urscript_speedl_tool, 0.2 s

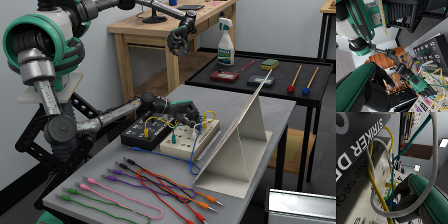R 67 677 1175, 66 56 -51, 63 -4 77, 0, tips 9 36 123, 16 56 125, 7 45 62, -10 43 56, -22 42 51. L 22 475 1452, 24 43 -87, 96 1 27, 8, tips 15 -30 124, 15 -63 125, 6 -43 74, -10 -40 66, -22 -39 59. Base. Camera 1550, -3 46 89, 100 7 0

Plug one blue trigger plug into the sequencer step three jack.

speedl(in_tool([0.016, -0.001, 0.008, 0.00, 0.00, 0.00]), a=5) # right
rq_move(255) # right
set_thumb([0.000, 0.000, 0.000]) # right
set_index([0.000, 0.000, 0.000]) # right
set_middle([0.000, 0.000, 0.000]) # right
set_ring([0.000, 0.000, 0.000]) # right
set_little([0.000, 0.000, 0.000]) # right
speedl(in_tool([0.000, 0.000, 0.000, 0.00, 0.00, 0.00]), a=5) # left
rq_move(232) # left
set_thumb([0.000, 0.000, 0.000]) # left
set_index([0.000, 0.000, 0.000]) # left
set_middle([0.000, 0.000, 0.000]) # left
set_ring([0.000, 0.000, 0.000]) # left
set_little([0.000, 0.000, 0.000]) # left
set_base([-0.001, 0.001, 0.00])
